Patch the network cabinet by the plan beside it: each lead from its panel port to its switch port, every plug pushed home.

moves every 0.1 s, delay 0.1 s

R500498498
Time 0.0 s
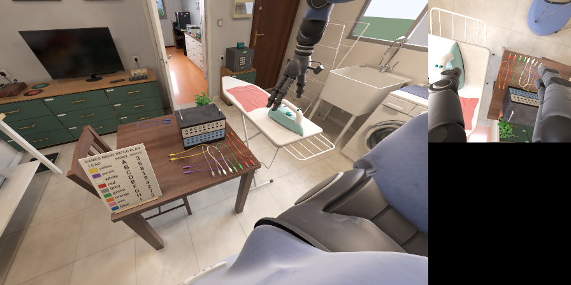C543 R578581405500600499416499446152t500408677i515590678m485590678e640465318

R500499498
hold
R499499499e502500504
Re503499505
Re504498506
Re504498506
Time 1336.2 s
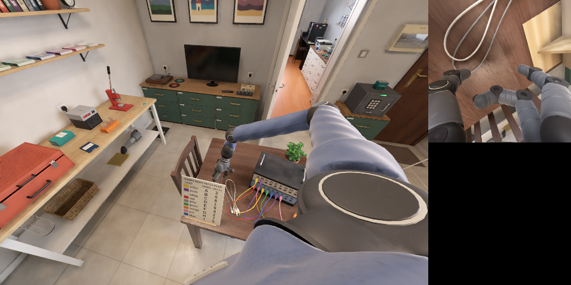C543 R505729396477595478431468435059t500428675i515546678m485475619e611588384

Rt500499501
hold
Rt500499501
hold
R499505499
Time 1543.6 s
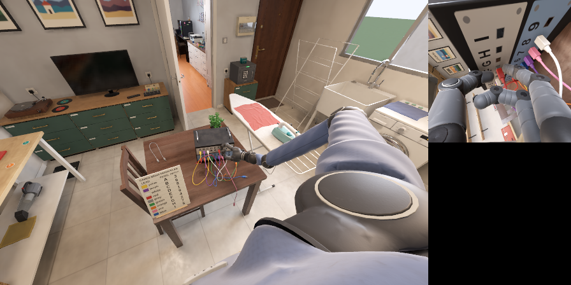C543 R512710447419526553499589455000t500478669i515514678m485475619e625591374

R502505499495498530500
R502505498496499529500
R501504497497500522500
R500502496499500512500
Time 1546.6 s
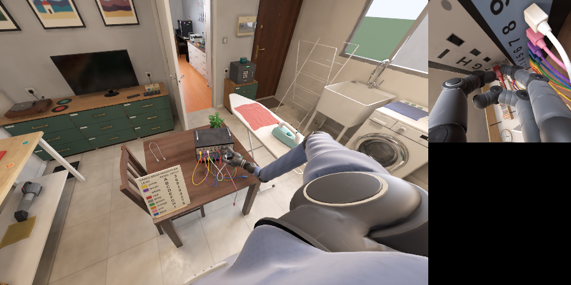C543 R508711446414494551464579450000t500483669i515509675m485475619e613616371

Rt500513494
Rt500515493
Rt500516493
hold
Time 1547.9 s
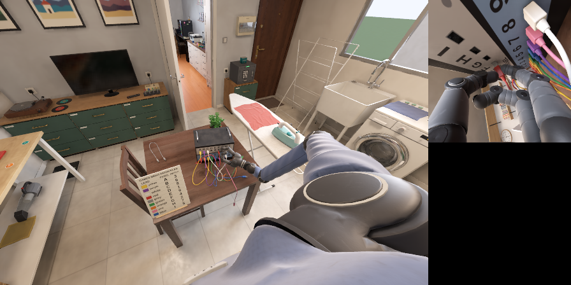C543 R508711444414494551464579450000t500488669i515512676m485475619e614616370

R501499493
R500499493
hold
hold
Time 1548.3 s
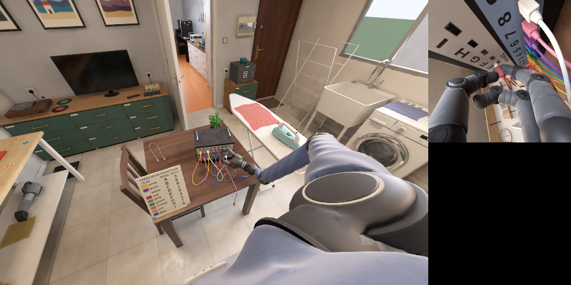C543 R508711442414494551464579450000t500488668i515512676m485475619e616617369

hold
R490497497500498500500
R481497495499497499500
R475496494498497499500
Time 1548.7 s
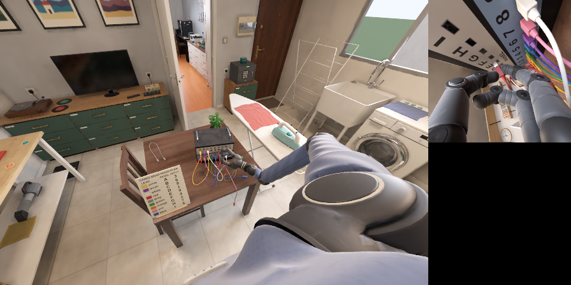C543 R505711441414494550465579449000t500488668i515512676m485475619e615616370

R476496495498497499500
R479497497498497499500
R483498499498497499500
R490497501
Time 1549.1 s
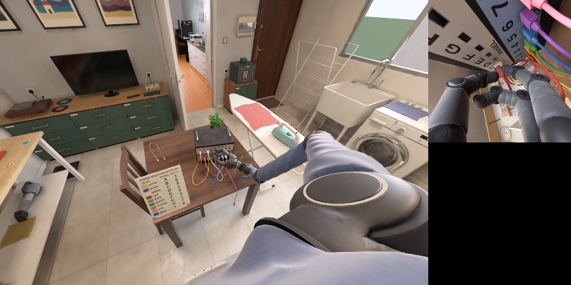C543 R496711440412496547468578446000t500488668i515512676m485475619e612616372

R495497503499499500500
hold
hold
R500498500
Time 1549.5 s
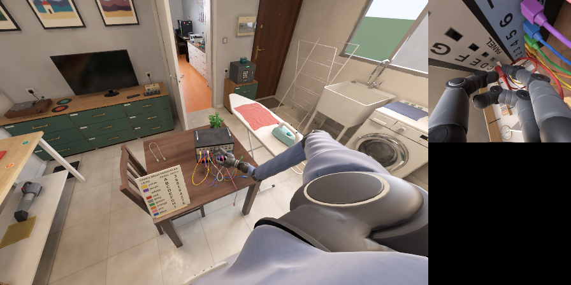C543 R494711441411497545469577444000t500488668i515512676m485475619e612615372

hold
R500498499
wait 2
R500498499
R501498500
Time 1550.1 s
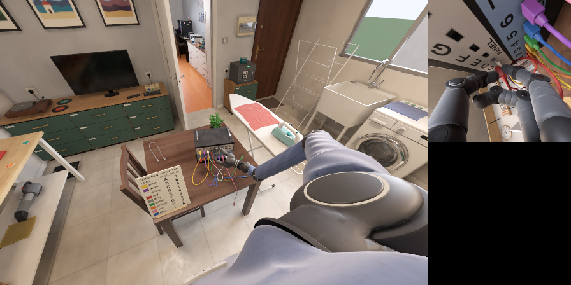C543 R494711441411497545469577444000t500488668i515512676m485475619e612615372

R501498501
R500498501
R499498501
R499498501
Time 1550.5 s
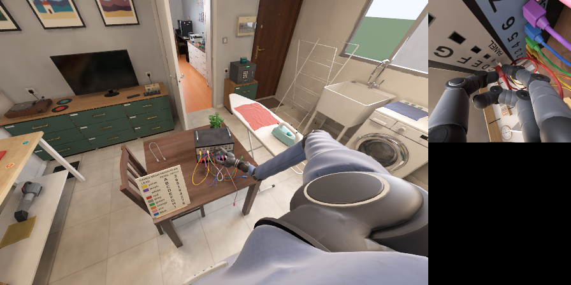C543 R495710442411497545469577444000t500488668i515512676m485475619e612615372

Re495501502
hold
hold
hold
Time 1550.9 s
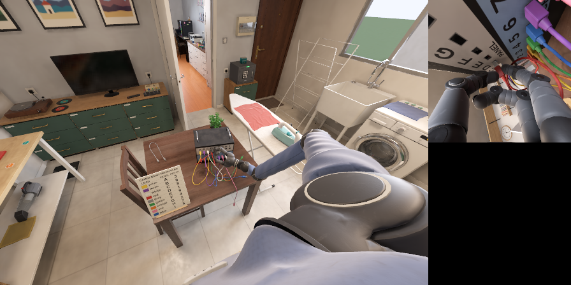C543 R494711442411497545469577444000t500488668i515512676m485475619e611615373

hold
R500499499
hold
R499499500
R499498501
R499498501
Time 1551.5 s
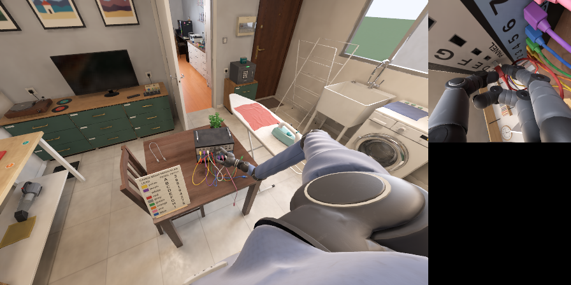C543 R494711443411497545469577444000t500488668i515512676m485475619e611616373

R499498501
hold
hold
hold
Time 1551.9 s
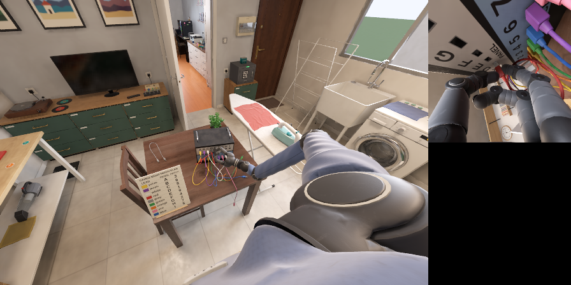C543 R494711443411497545469577444000t500488668i515512676m485475619e610616373

R499498501499500498500
R499497501498500496500
R500497501498500496500
R500497501499500497500
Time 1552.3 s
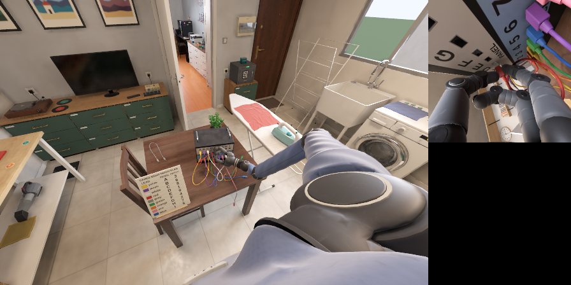C543 R494711444411501545471577443000t500488668i515513676m485475619e612612374

R498498501499502498500
R498498501500503500500
R499499502500500501500
R501499502500496502500
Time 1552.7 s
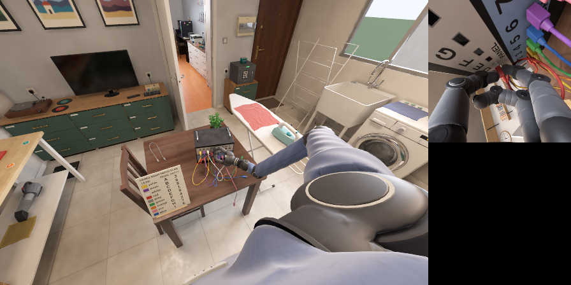C543 R494711444412502547471577443000t500488668i515513676m485475619e613612374

R500499502501497501500
R499499501503500499500
R499498501501502499500
R499498502498501500500
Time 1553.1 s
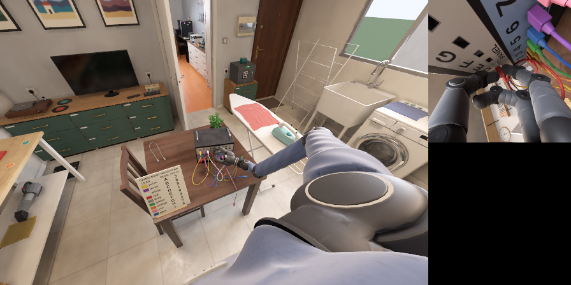C543 R494711444411501545473578444000t500488668i515513676m485475619e612612374

hold
hold
hold
R499498501
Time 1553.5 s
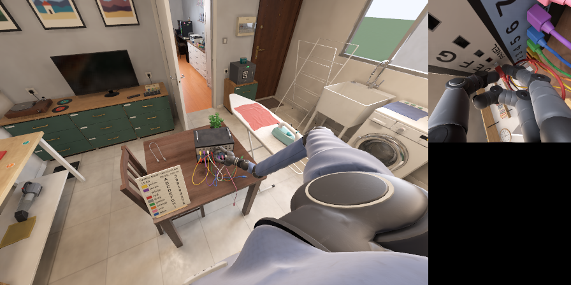C543 R494711444411502545472577442000t500489668i515513676m485475619e612612374

R499498501500501499500
R498497501500503498500
R498497501501503496500
R499497501500498496500
R501497503498493499500
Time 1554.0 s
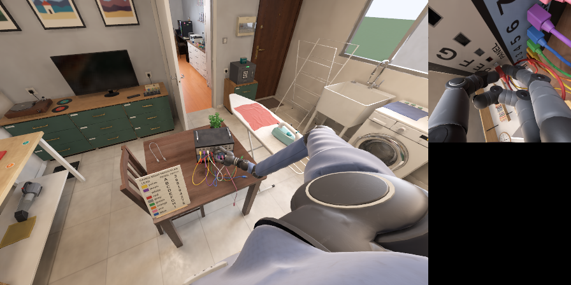C543 R494710444412505548474578443000t500489668i515513676m485475619e614609375

R501498503500494505500
R500500500502498509500
R498500499501504507500
R497498498499508502500
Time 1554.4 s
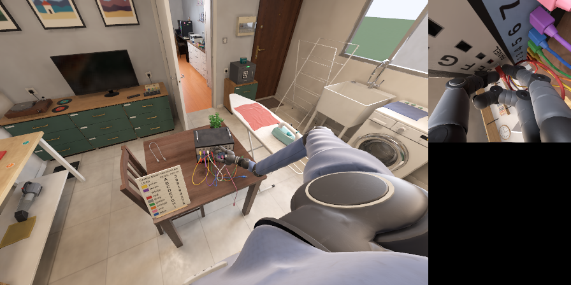C543 R494711444409499542472576442000t500489668i515513676m485475619e611615373

R498497499498505498500
R499497500498499496500e502488505
R500497500500497497500
R499498500502498499500
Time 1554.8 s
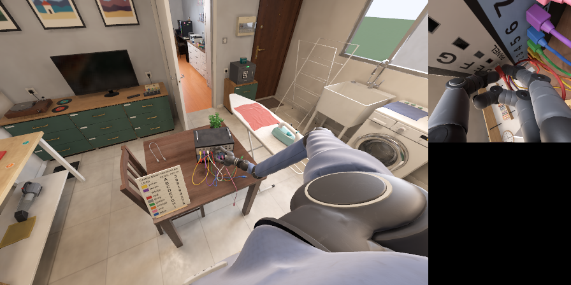C543 R494710445411503546472576441000t500489668i515513676m485475619e613611374

hold
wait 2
R499498500
hold
R499498501
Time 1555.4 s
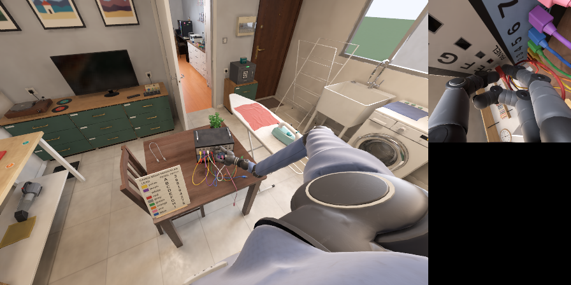C543 R494710445411502545473577442000t500489668i515513676m485475619e612611374

hold
R499498500
R499498499
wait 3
Rt500486502i500510500
Rt500489500i500511501
Rt500489499i500512501
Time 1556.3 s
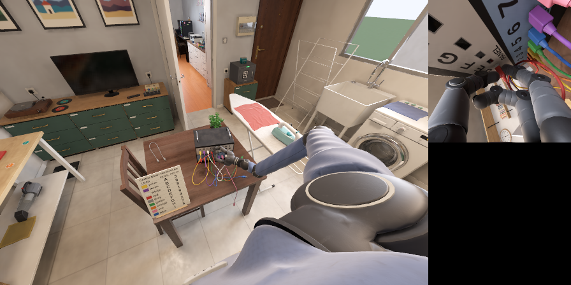C543 R494710445411502545473577442000t500484669i515515675m485475619e612611374

Rt500490498i500508502
Rt500490498i500499501
Rt500490498i500496501
Rt500489499i500495500
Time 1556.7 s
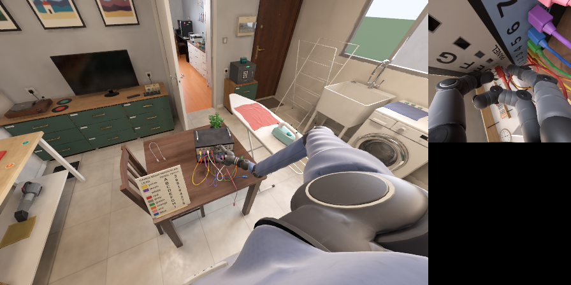C543 R494711444411502545472577442001t500476665i515523677m485475619e612612374

Rt500487500
Rt500486503i500498500
Rt500488505
Rt500491507
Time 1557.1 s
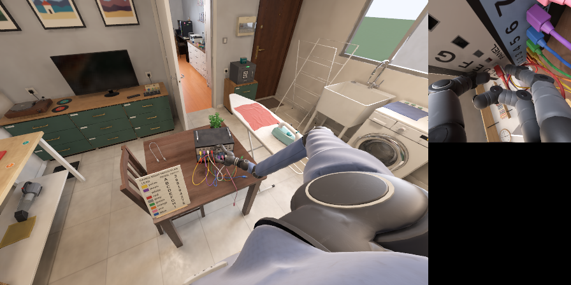C543 R494711444411502546472577442006t500469664i515519677m485475619e612612374

Rt500496508
Rt500500507
R498497502t500503505
R498498500t500505501
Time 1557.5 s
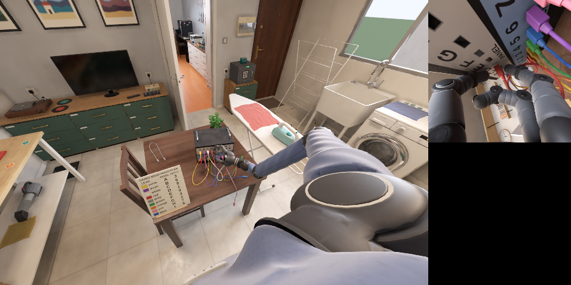C543 R495710444411501546472577443005t500469671i515518677m485475619e612612374

R498498498t500505497
R499498497t500504497
R500498496t500503498
hold
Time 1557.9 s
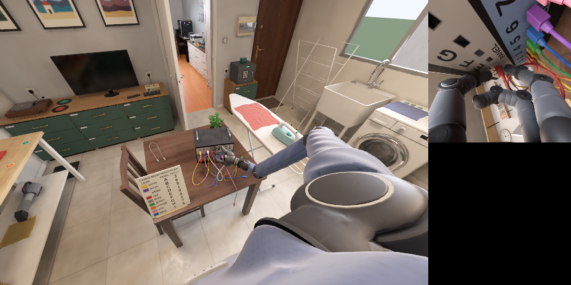C543 R495711443411502546472577442000t500475670i515518677m485475619e613611373

hold
hold
hold
hold
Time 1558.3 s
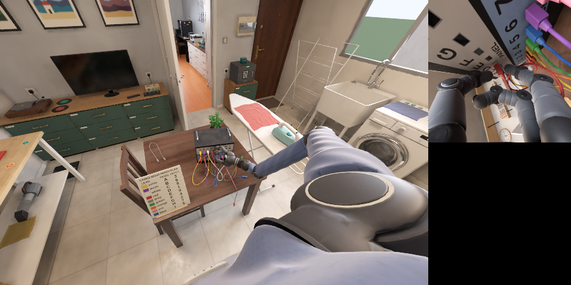C543 R495710443411502545472577442000t500475670i515518677m485475619e613611374

R511496495497501501500
R522495491491501504500
R524494489476503510500
R516493489461505516500e521487492
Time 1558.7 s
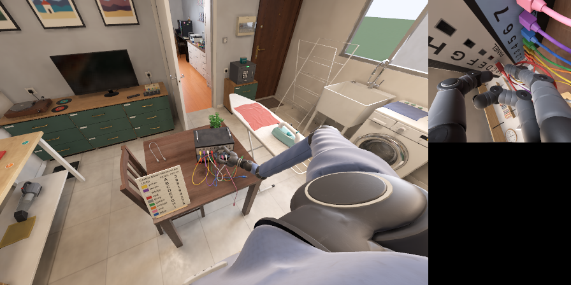C543 R502709440412504547466564431000t500476670i515518678m485475619e620608371

R511492489453507520500e521484492
R508493489452509521500e520486491
R506493487453510521500e519486491
R505492486454511522500
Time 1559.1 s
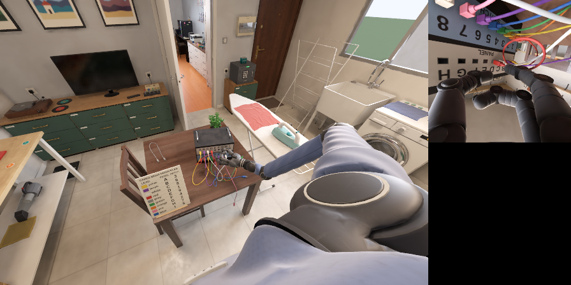C543 R506707436416513552447493416000t500476670i515518678m485475619e628601367

R504491486454512523500
R503491485454513524500
R502492485455514524500e513489493
R499495484457515524500e509491495
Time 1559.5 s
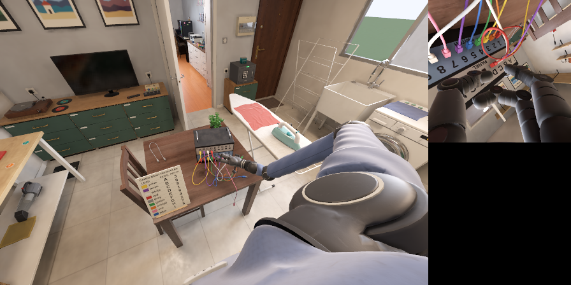C543 R507705431420522556448428455000t500476670i515518678m485475619e635596364

R496500487458516525500e505496497
R493505491459517525500
R491508496460518525500
R491509498460518525500
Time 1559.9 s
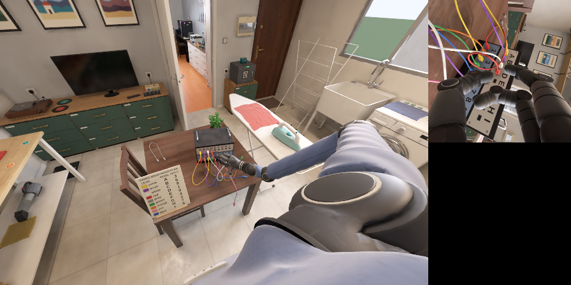C543 R505707427426530560477405519000t500476670i515518678m485475619e637597362

R491509499462519525500
R492508500464520525500e495506502
R492509499464521525500
R491508500464523525500
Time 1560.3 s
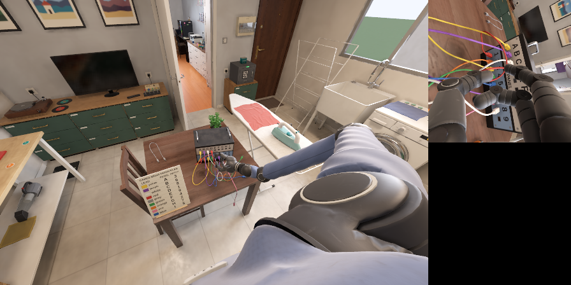C543 R502712428431537562522429567000t500476670i515518678m485475619e635600363

R493507499472518519500
R496502499486509510500
R499499499496503503500
hold
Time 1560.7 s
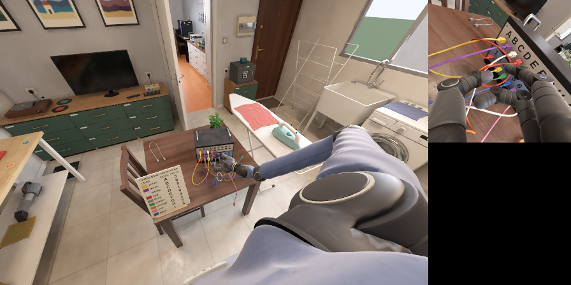C543 R500714428435542563545454577000t500476670i515518678m485475619e634602362

hold
hold
Rt500497500i500512501m500505511
Rt500496500i500513501m500507513
Rt500496500i500513501m500507513
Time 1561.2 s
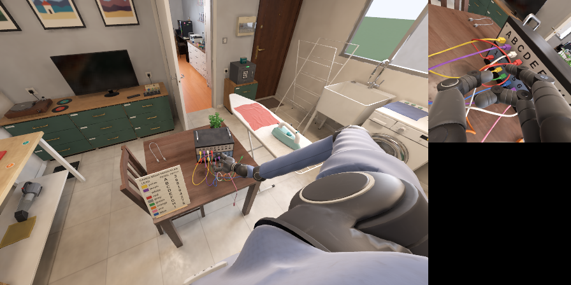C543 R500714428435542563545454577006t500474670i515526678m485478627e634602362

Rt500497500i500513500m500508512
Ri500513500m500509512
Ri500513500m500510512
Rm500511512
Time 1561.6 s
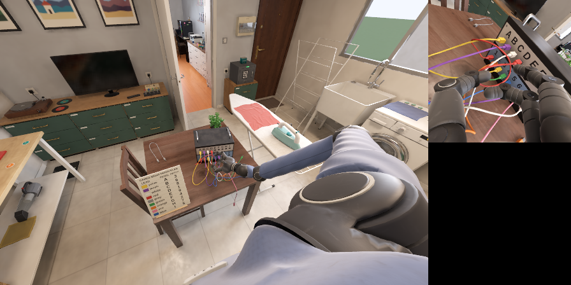C543 R500714428435542563545454577021t500471669i515541679m485488641e634602362

Rm500512511
Rt500500499m500512510
Rm500513510
Rt500501499m500514509
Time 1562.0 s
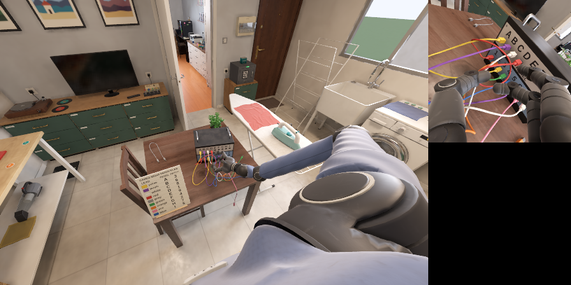C543 R500714428435542563545454577030t500471669i515546679m485502655e634602362

Rt500501499m500514509
Rt500490500i500501499m500493501
Rt500501499m500507506
Rm500516507
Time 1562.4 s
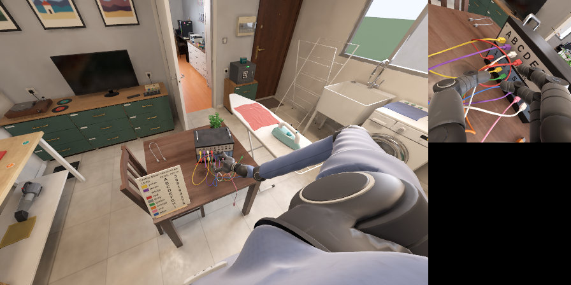C543 R500714428435542563545454577037t500467669i515546678m485507662e634602362

Rt500502502m500516507
Rt500492507m500517506
Rt500492507m500514505
Rt500492505m500513504
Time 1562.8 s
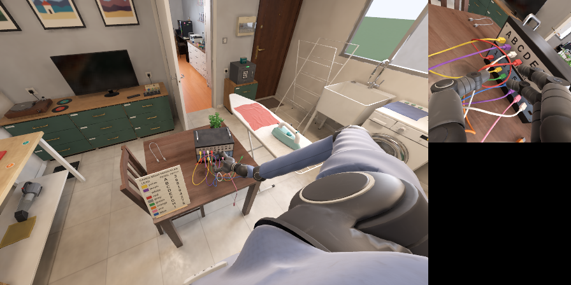C543 R500714428435542563545454577051t500465674i515546678m485530671e634602362

Rt500495503m500510504
Rm500507503
Rt500498501m500506503
Rm500506503
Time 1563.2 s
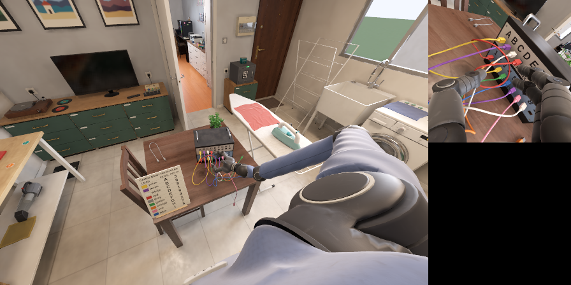C543 R500714428435542563545454577061t500460677i515546678m485541676e634602362

Rm500506503
hold
Rt500511500
Rt500515501
Rt500515500
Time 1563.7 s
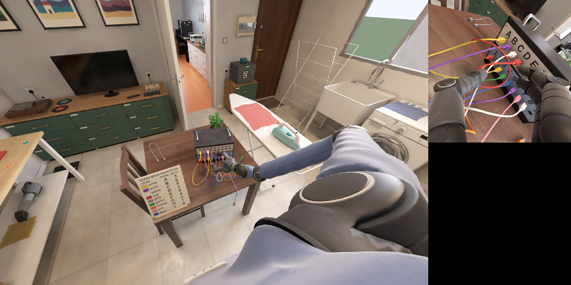C543 R500714428435542563545454577055t500469677i515546678m485546678e634602362

Rt500513500
hold
hold
hold
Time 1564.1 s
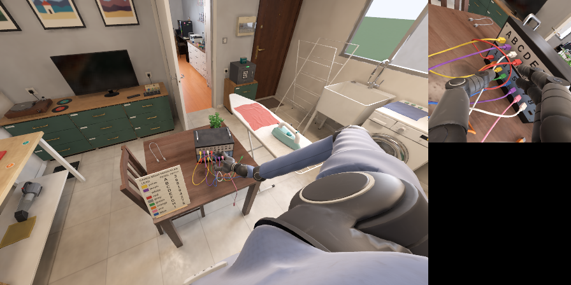C543 R500714428435542563545454577042t500481677i515546678m485546678e634602362

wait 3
R494498500
R487497501500501500500
R483497502
R485498502500501500500
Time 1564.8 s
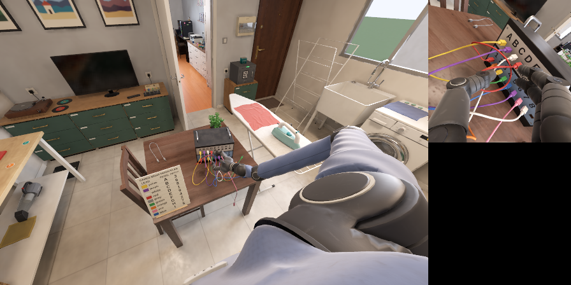C543 R496714429435542564546454576042t500481677i515546678m485546678e632604363

R487501500
R489504498e490508505
R490505497
R491505498
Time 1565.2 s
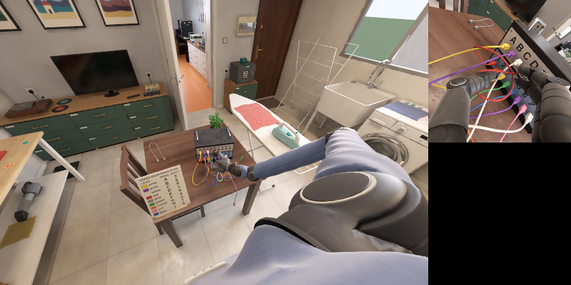C543 R491715429435542564546454576042t500482677i515546678m485546678e629607365

R493502500
R497500503
R499498504
R500498504
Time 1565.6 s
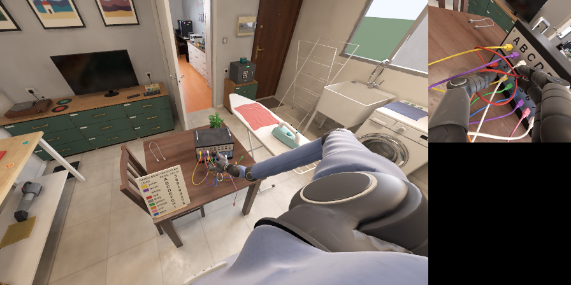C543 R489716430435542564546454576042t500482677i515546678m485546678e627608365

R499498502
R500498501m500501500
R499498501m500503500
R500498502m500506500
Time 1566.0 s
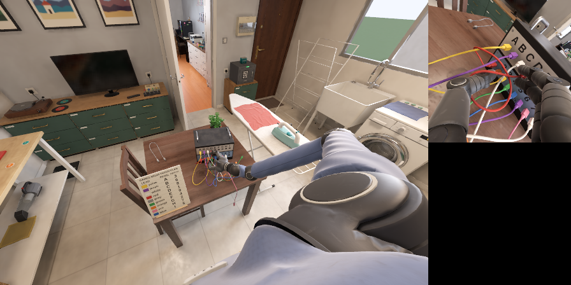C543 R489716431436542564546454576041t500482677i515546678m485544678e627608366

Rm500509501
R501497501m500512501
R501497501m500514501
R502497502m500516501
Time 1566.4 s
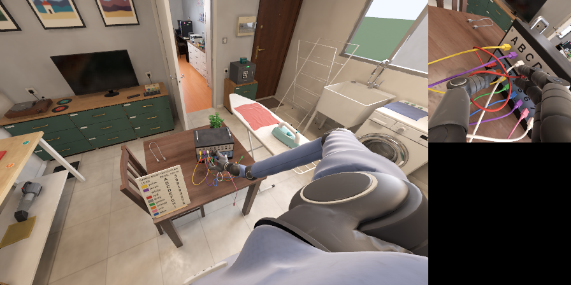C543 R490716432436542564546454576041t500482677i515546678m485544678e627608366

R501497502m500516501
R500496502m500516500
R499496503m500516500
R499497505
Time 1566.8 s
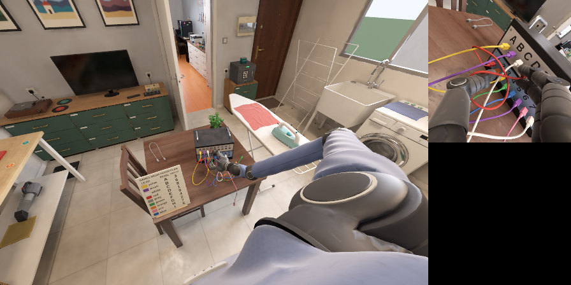C543 R490716432436542564547455576042t500482677i515546678m485547678e628607366

R498497506
R497498506m500515501
R497498506m500514501
R498498507m500514501
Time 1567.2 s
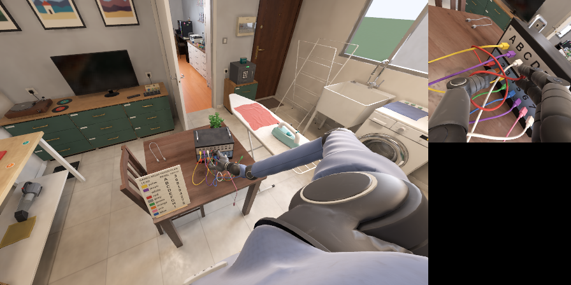C543 R490716433436542565547455576041t500482677i515546678m485545677e627608366

R498497507i500501501m500514501
R498496507
R498496507i500504502
R497495507i500506502m500516501
R496495507i500508502m500518501
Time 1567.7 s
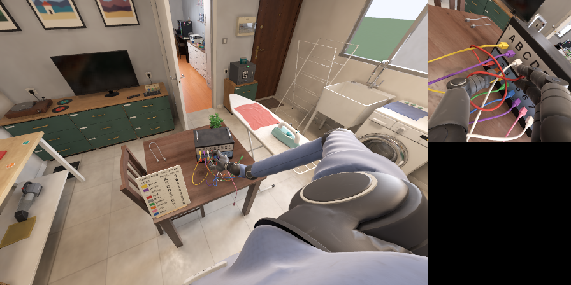C543 R490716433436542565547454575039t500482677i515544679m485543677e627608366

R496496507i500511501m500519500
R496498506
R497499505i500498497m500504501
R498499505i500494498m500506503
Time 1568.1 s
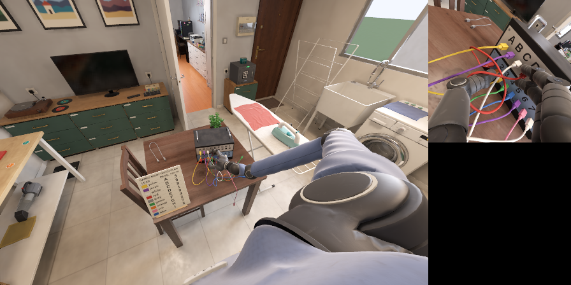C543 R489716434436541565547454575044t500482677i515553679m485544677e627608366

R499499505i500493498m500505502
R500499504i500498500m500507502
Rm500512502
R499498503i500499501m500516501
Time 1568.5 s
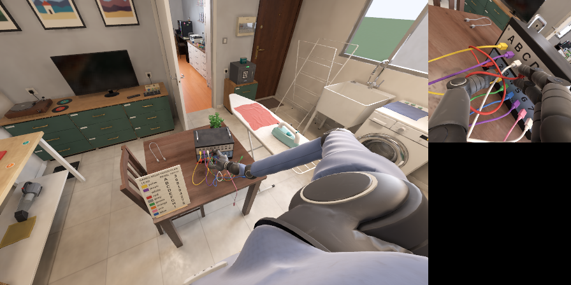C543 R490716434436541565547454575039t500482677i515547678m485541678e627608366

Ri500499502m500519501
R498497503m500519501
Rm500519500
Ri500498500m500519500
Ri500497499m500519500
